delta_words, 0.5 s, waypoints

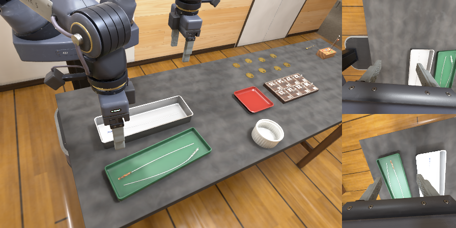R -78 390 294, 3 100 -8, -36 8 93, 80. L 72 360 599, 0 100 0, 38 0 -92, 80. Camera 551, 9 74 67, 99 -12 0

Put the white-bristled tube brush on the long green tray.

R left 21 up 22 away 12 tipaway 5 tipleft 2 L right 0
